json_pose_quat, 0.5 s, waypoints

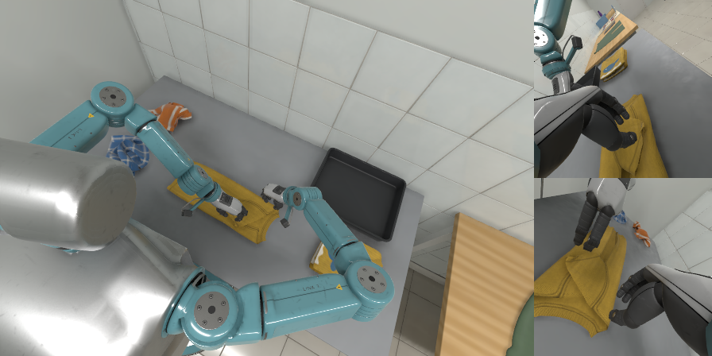R 447 -214 860, 0 0 -100, 34 94 0, 26, tips 15 26 124, 21 67 125, 4 67 126. L 334 -109 871, 0 1 -100, -23 97 1, 26, tips 15 -26 124, 21 -68 125, 4 -68 125. Base. Camera 101 -290 1692, 46 14 -88, 42 -90 7
{"right": {"position": [0.447, -0.214, 0.860], "rotation": [0.000, -0.174, -0.985, 0.001], "gripper": 0.026, "thumb": [0.015, 0.026, 0.124], "index": [0.021, 0.067, 0.125], "middle": [0.004, 0.067, 0.126]}, "left": {"position": [0.334, -0.109, 0.871], "rotation": [0.001, -0.118, 0.993, 0.003], "gripper": 0.026, "thumb": [0.015, -0.026, 0.124], "index": [0.021, -0.068, 0.125], "middle": [0.004, -0.068, 0.125]}, "base": [0.000, 0.000, 0.000]}

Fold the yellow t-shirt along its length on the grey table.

{"right": {"position": [0.453, -0.220, 0.821], "rotation": [0.000, -0.040, -0.999, 0.000]}, "left": {"position": [0.322, -0.209, 0.821], "rotation": [-0.002, 0.041, 0.999, -0.002], "thumb": [0.015, -0.027, 0.124], "index": [0.021, -0.067, 0.125]}}
